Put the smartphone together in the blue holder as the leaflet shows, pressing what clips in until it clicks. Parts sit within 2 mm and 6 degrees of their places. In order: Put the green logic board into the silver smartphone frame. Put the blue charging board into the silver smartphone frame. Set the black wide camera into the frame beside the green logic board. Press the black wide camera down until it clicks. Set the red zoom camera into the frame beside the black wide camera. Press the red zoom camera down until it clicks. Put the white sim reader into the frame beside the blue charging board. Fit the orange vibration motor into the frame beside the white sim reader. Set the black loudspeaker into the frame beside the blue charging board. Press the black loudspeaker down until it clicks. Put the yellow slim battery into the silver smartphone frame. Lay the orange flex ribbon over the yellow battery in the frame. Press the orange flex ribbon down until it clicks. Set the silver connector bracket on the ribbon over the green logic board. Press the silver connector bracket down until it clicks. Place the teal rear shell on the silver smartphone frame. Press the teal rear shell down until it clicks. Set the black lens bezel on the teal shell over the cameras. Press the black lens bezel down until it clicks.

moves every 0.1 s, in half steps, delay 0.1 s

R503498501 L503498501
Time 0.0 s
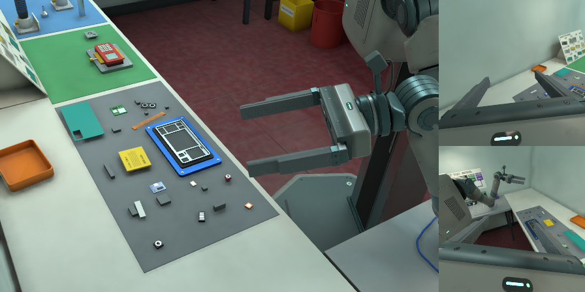C540 R509606551526537411405527483128e527649648 L516618392403525497497500600128e629671399

B502497503
B506489512
B512479523
B519469534
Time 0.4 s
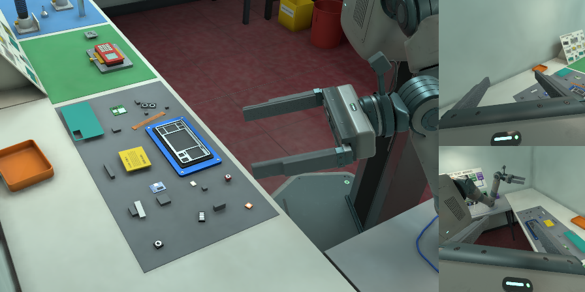C540 R506606550530537412406527480128e521649648 L519618391403525494494499600128e631671403

B525460543
B529453550
B532449556
R503498501 B534447559
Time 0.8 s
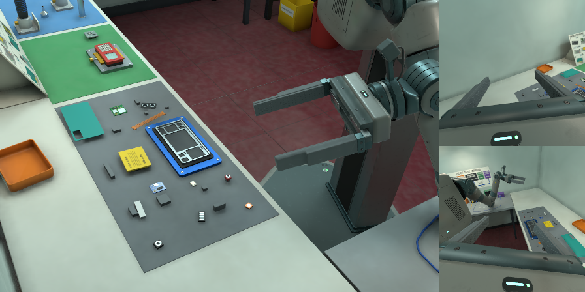C540 R491606552542537417410527466128e492649650 L527617396405525480479500598128e636671423

B534446560
B533448558
B531452554
L503498501 B527457548
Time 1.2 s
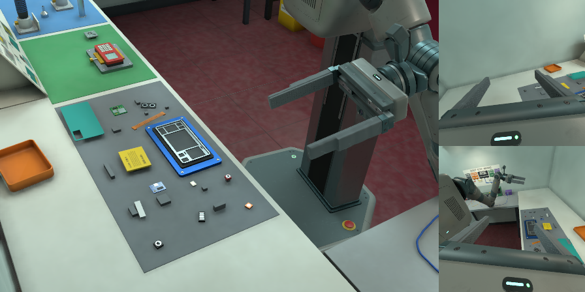C540 R473606549556537426417527451128e457649645 L536617403410525464462500593128e639671448

B522464540
B516473530
B510483519
B504493508
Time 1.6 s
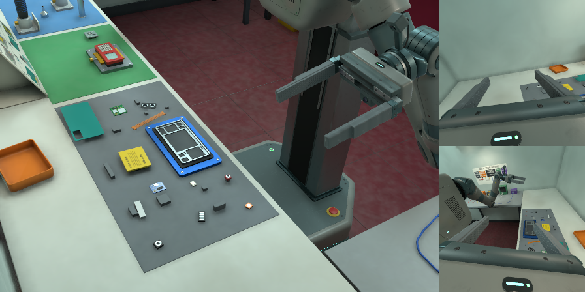C540 R464606546563536432422527443128e439649641 L541617407414525455454500589128e639671462

hold
hold
L495514509506498493460 B500499501
L483530522511498485460
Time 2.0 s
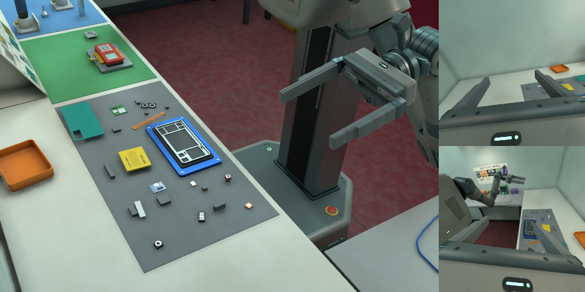C540 R465606545563537432422527443128e439649640 L542618406415526455453499588128e639671462

L467552541521496472460
L459572553527494461500
L451588570535494453500
L444598581537494448500
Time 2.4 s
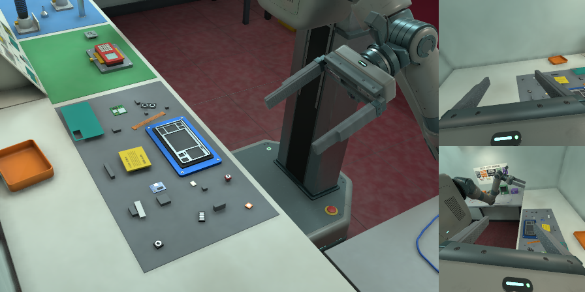C540 R465606546563537432423527443128e438649641 L535629414423547458450496587101e640662453

L446590585534496452460
L449580581528498458464
L454568577526498463500e463372409
L459558570522500469500e460380421
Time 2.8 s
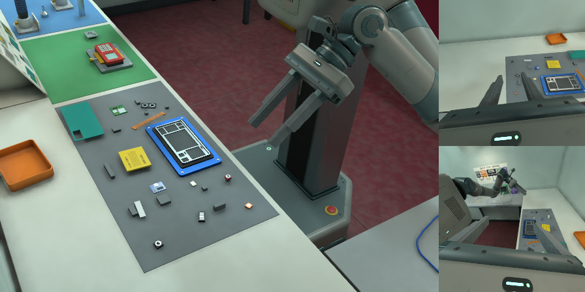C540 R464606546563537432423527443128e438649641 L525643427438571467447494585052e636643437

L465546562517500474500e449398432
L467538557515500479500e434442449
L466534555512502482500e413498466
L462532556513502484500e394538478
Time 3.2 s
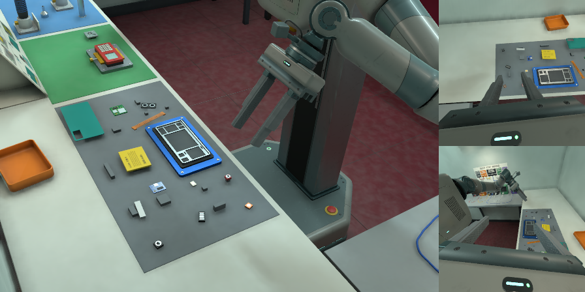C540 R465606546563537432423527443128e438649641 L520650436449582473445494584052e626631428

L453538571512504482500e362566489
L441540584513504480500
L428542600511506478500
L418540613508506477500e306538505
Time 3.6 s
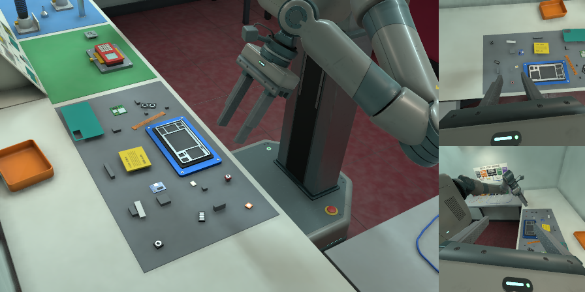C540 R465606546563537432423527443128e438648641 L511657448458589480446494584052e602642427

L415538621504508479500e315500502
L417534620503508481500e330470500
L426528610500508485500e351462504
L438522592500506489500e379462506
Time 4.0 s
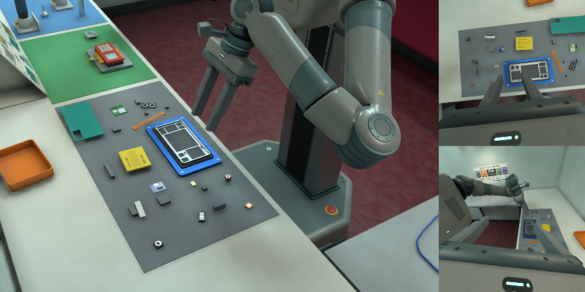C540 R464606546563537432423527443128e438649641 L497664467468593483449498586052e573641427

L454514568500506494500e411470510
L475508540e451482507
hold
L499500507
